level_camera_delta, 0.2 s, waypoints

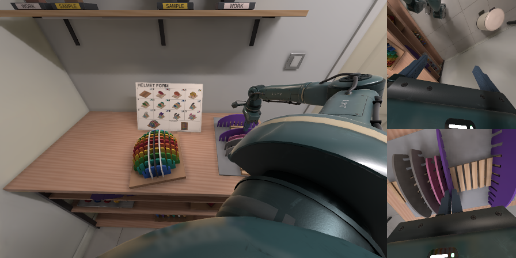R 284 471 556, 0 100 0, 5 0 100, 3. L -404 127 -147, -1 100 0, -71 0 -71, 110. Base. Head -45 41. Camera 585, 0 65 76, 100 0 0

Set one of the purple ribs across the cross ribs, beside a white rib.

R499485500500500500497 B500500500
